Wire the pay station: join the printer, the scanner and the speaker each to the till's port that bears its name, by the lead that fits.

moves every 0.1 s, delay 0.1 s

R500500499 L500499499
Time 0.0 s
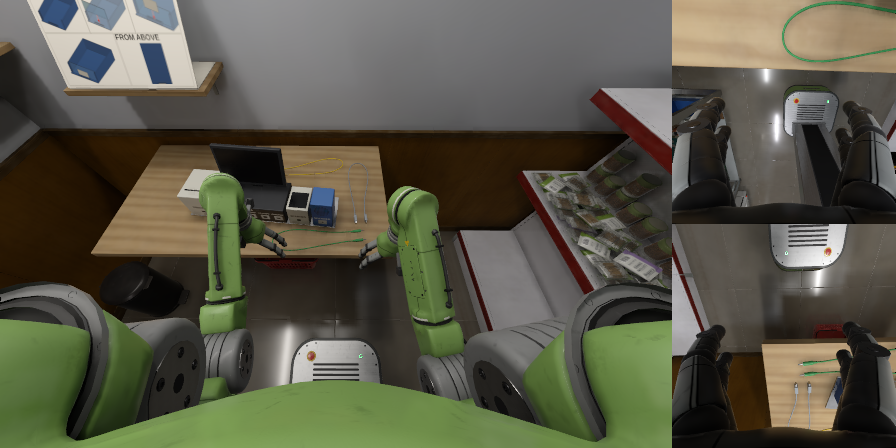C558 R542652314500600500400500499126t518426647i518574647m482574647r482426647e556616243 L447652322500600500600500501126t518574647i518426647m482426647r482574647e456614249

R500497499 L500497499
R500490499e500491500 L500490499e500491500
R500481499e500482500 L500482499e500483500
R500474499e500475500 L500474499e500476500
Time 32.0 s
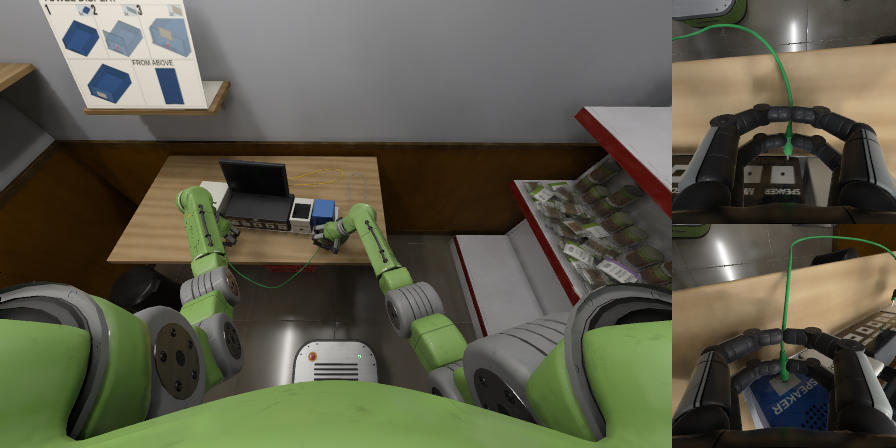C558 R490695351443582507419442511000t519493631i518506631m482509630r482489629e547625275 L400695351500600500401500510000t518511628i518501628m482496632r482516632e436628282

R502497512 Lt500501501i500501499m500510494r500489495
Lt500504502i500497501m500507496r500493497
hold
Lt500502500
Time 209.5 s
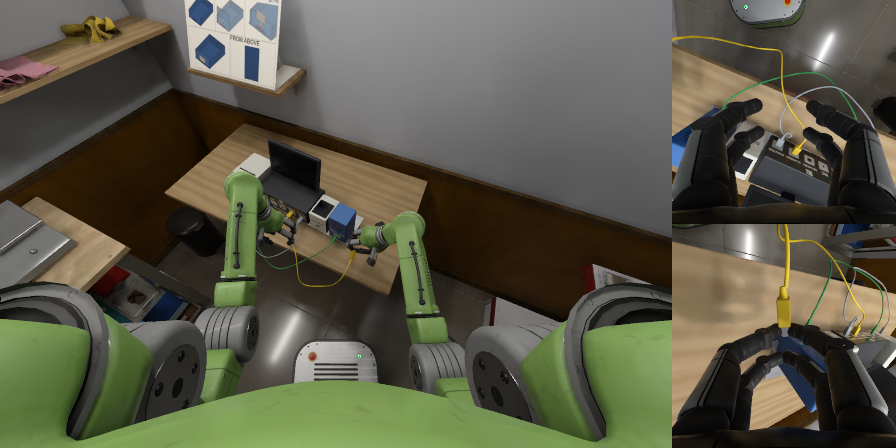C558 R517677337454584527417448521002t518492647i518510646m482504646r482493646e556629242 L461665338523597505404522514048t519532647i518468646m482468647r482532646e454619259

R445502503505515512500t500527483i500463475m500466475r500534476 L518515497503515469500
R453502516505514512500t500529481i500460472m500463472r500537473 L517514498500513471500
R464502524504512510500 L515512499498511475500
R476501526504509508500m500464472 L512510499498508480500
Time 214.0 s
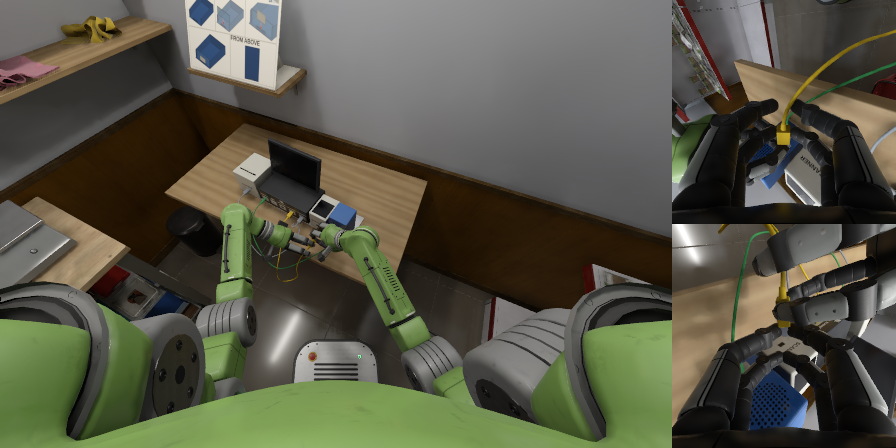C558 R490678348447570548439430536002t518492647i518510646m482504646r482493646e554632247 L480680336574567494441569542012t519514646i518486647m482485647r482515647e451625265

Rt500508497i500489496m500491496r500509496 Lt500495500i500506499m500502499r500498499
Rt500500501i500499500m500499500r500501500 Li500506500m500501500r500499500
Rt500499500i500501500m500501500r500499500 Lm500501500
Rt500499500i500501500m500502500r500499500 Lt500495500i500505500m500501500r500499500
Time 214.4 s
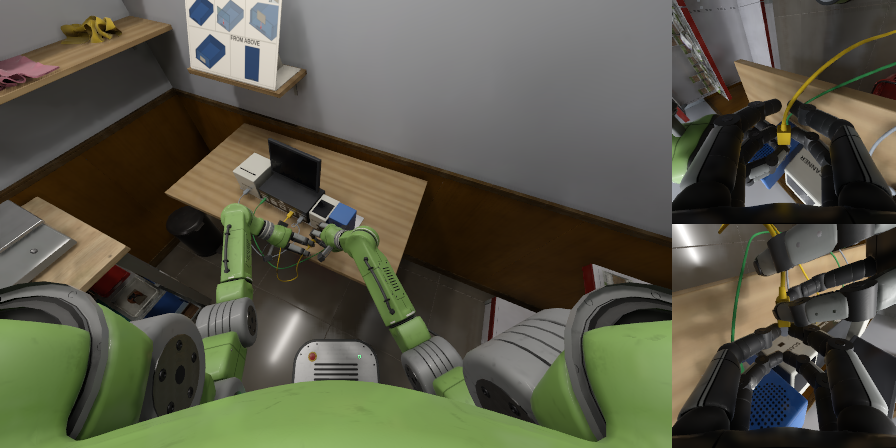C558 R490678348447570548439430536006t518490648i518512647m482505647r482491646e554632247 L480680336574567494441569542002t519509646i518491647m482485647r482516647e451625265

Rt500498499i500502499m500502499r500498499 Lt500495500i500505500m500501500
Rt500497499i500502499m500502499r500498499 Li500506500
Rt500491499i500509499m500511500r500492500 Lt500495500i500506500
Rm500512501r500492501 Lt500494499i500507499
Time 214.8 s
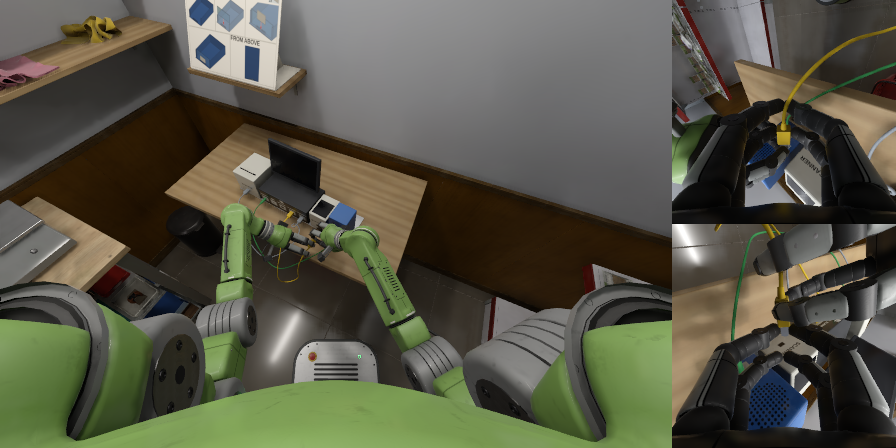C558 R490678348447570548439430536016t518485647i518517646m482511646r482487646e554632247 L480680336574567494441569542000t519506648i518494648m482485647r482516647e451625265

Ri500506501r500493501 Lt500497499i500505498m500503499r500497499
Rt500498500i500501501 Lt500489495i500516492m500515495r500485495
R505494495i500498500r500498500 Lt500480488i500530481m500529486r500471486
R512485488i500498500 Lt500471481i500541469m500540475r500460475
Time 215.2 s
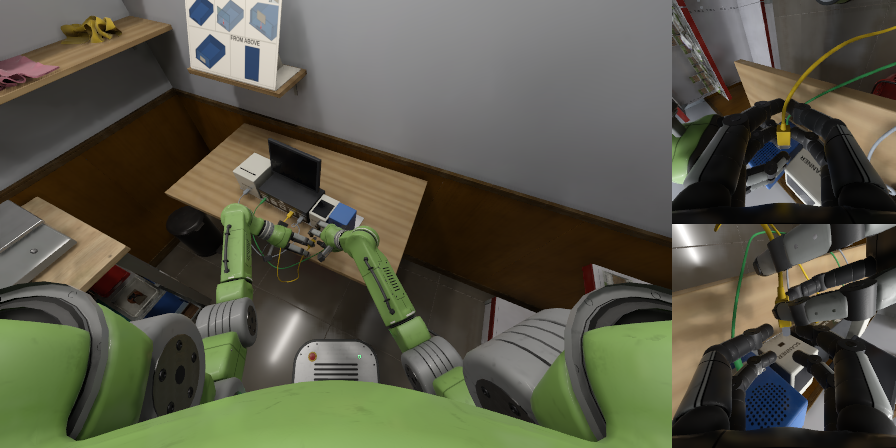C558 R491676347447570548439430536023t518481647i518520647m482518647r482482646e554632246 L480680335574567494441569542000t519505647i518495648m482487647r482514647e451625265

R518476480500498501500 Lt500470479i500543466m500542472r500459472
R521471473498495501500t500501500 Lr500459473
R518473469496489502500 L500500501502500504500
R512479467493482503500 L498503507506500510500i500543467
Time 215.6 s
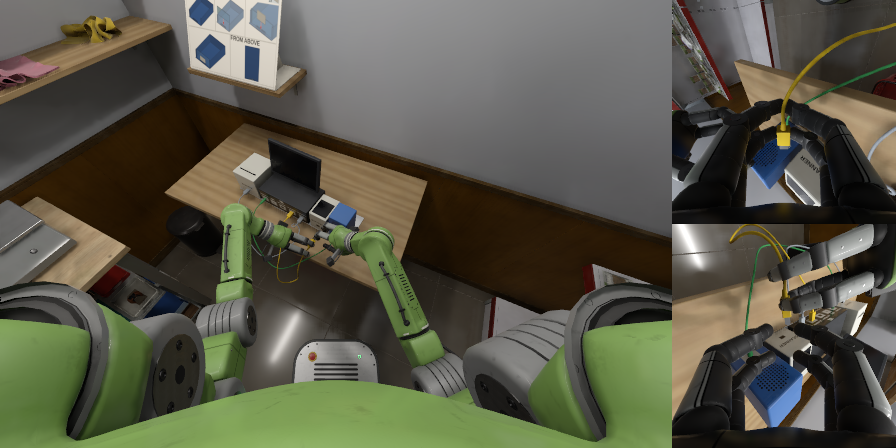C558 R498666336441571540437429532021t518482647i518519647m482518647r482482646e557629238 L480680336571570495438566543000t519504646i518495647m482487646r482513646e451625265

R507486470492479504500 L496507513510499516500
R504489476493481503500 L494510518513498522500
R503493484495487502500 L494511520515497526500
R502497491497493501500 L495512520515497527500
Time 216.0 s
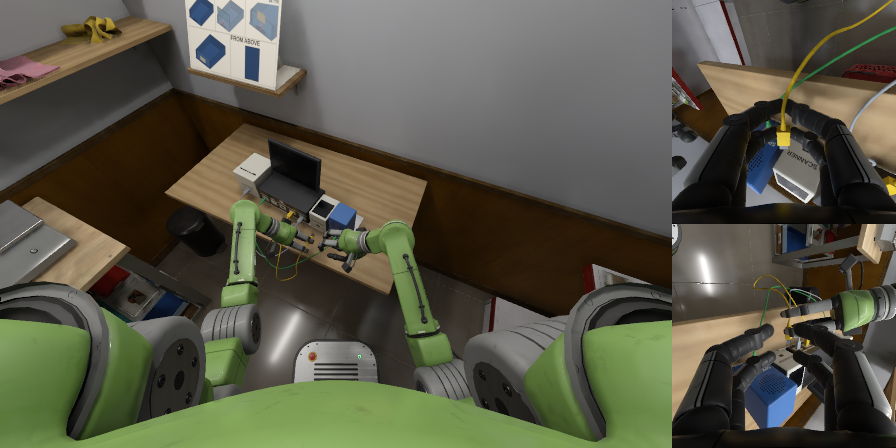C558 R500662327432571520433429524021t518482647i518519647m482518647r482482646e556627238 L476685344546588511421535551000t519504646i518495648m482487646r482513646e454628261

L497515516514498526500
L501518511513498523500
L504517508510498517500
L506512509507498511500
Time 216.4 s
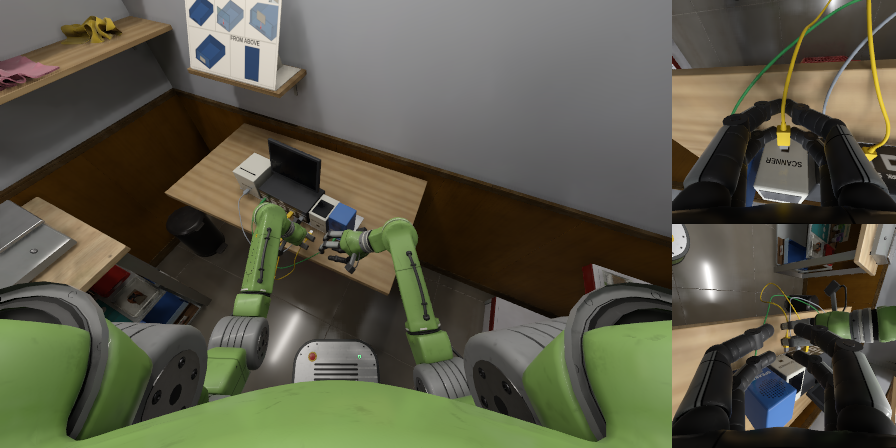C558 R500662326432571518433429523021t518482647i518519647m482518647r482482646e556626239 L476692349521595524415506552000t519504646i518495648m482487646r482513646e457632258

L505506508504499506500
L503502504
hold
hold
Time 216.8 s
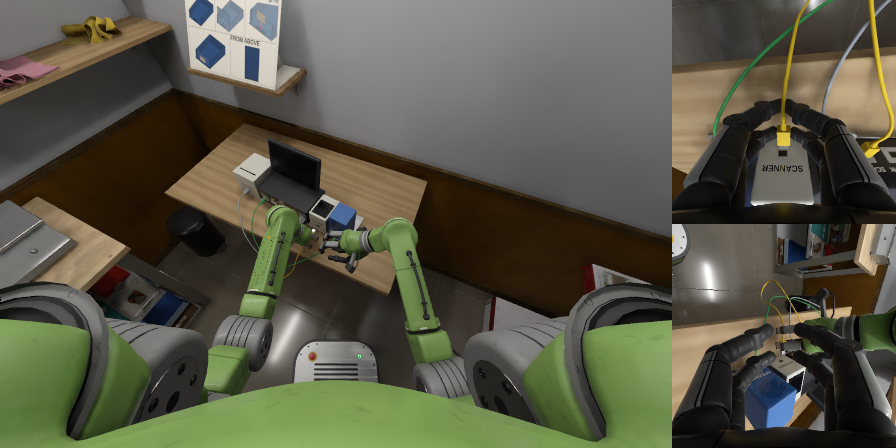C558 R500662326432571518433429523021t518482647i518519647m482518647r482482646e556626239 L477693352516595527414500551000t519504646i518495648m482487646r482513646e458632258

hold
hold
hold
R499500498 L500500499
hold
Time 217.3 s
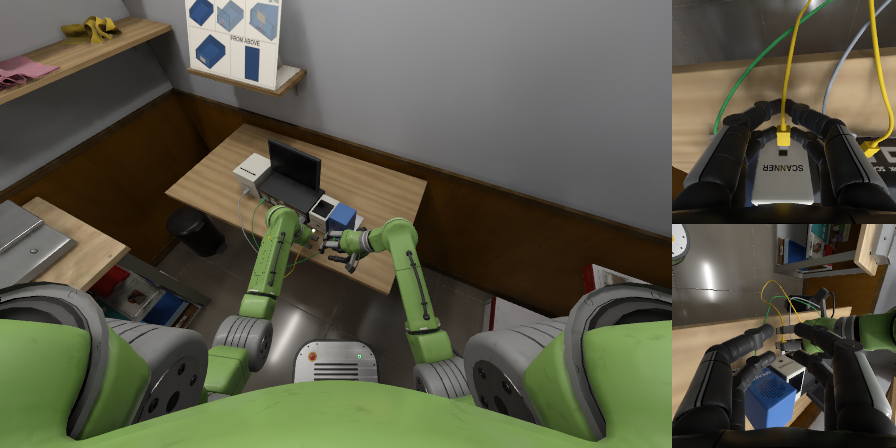C558 R500662326432571518433429523021t518482647i518519647m482518647r482482646e556626239 L477693352516595527414500551000t519504646i518495648m482487646r482513646e458632258

hold
hold
R500499499 L504498505496501502500
L507497511492503504500
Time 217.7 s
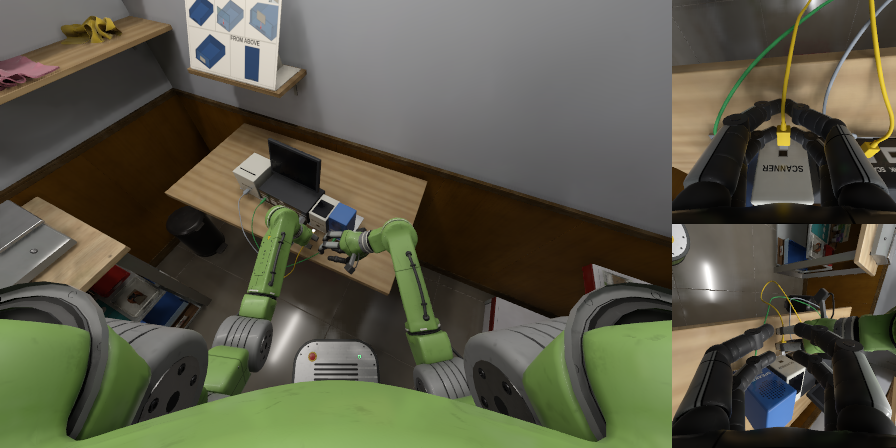C558 R500662326432571519433429523021t518482647i518519647m482518647r482482646e556626239 L478693353515596524415500552000t519504646i518495648m482487646r482513646e459632260

L507496512
L504499508497501502500
L503500504
L503498503
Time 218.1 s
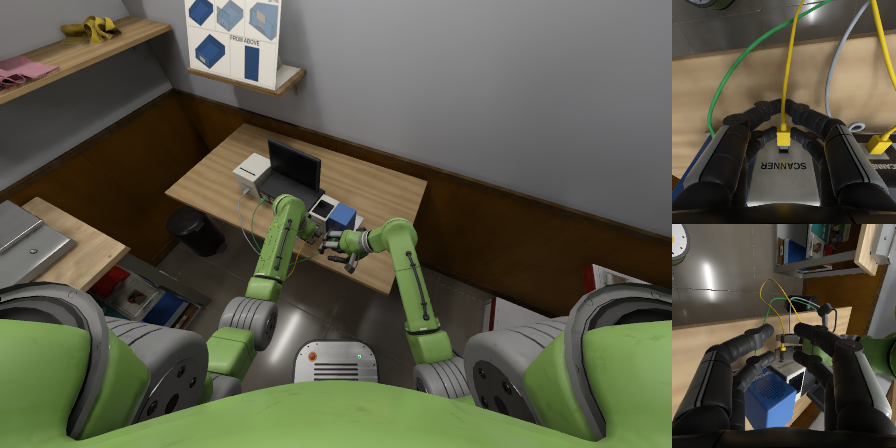C558 R499662326432571518433429524021t518482647i518519647m482518647r482482646e556626238 L479693356512597519416500554000t519504646i518495648m482487646r482513646e460629267

L504498504
L504498506
hold
L502499503
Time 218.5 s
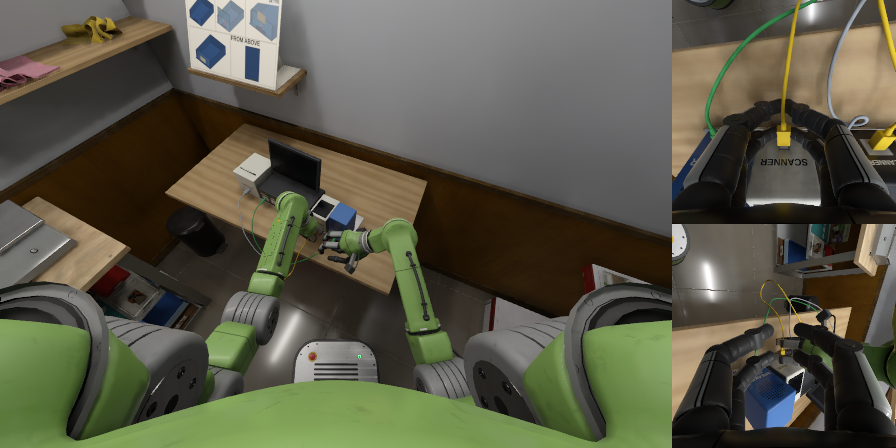C558 R500662326432571519433429523021t518482647i518519647m482518647r482482646e556626239 L481693358512597519416500554000t519504646i518495648m482487646r482513646e461629271

hold
hold
hold
hold
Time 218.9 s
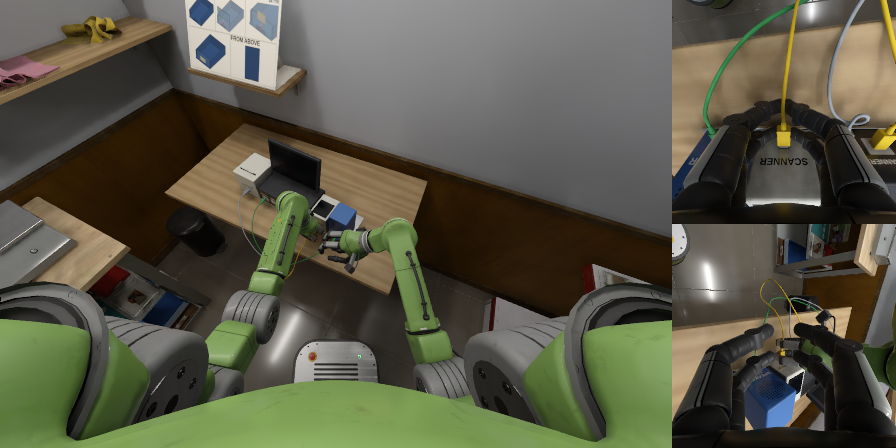C558 R499662326432571518433429523021t518482647i518519647m482518647r482482646e556626239 L481693358512597519416500554000t519504646i518495648m482487646r482513646e461629270

hold
hold
hold
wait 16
L503498504
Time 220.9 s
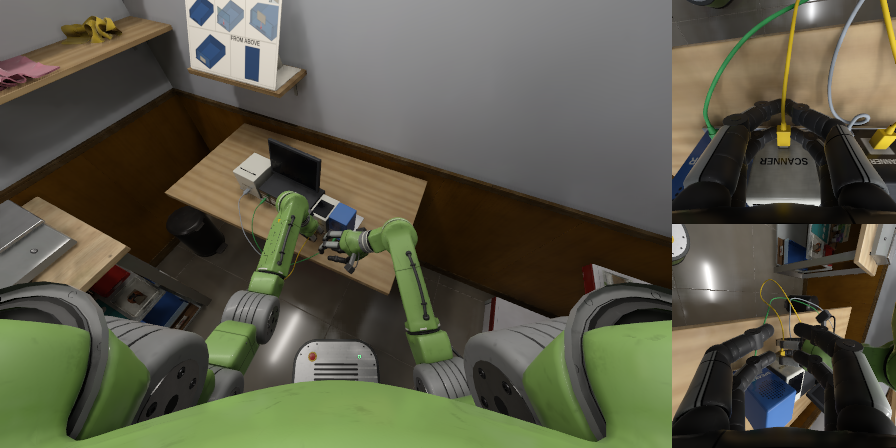C558 R500662326432571518433429523021t518482647i518519647m482518647r482482646e556626239 L481693358512597519416500554000t519504646i518495648m482487646r482513646e461629271

L505498507
L506497509
L507497510501500499500m500541473
hold
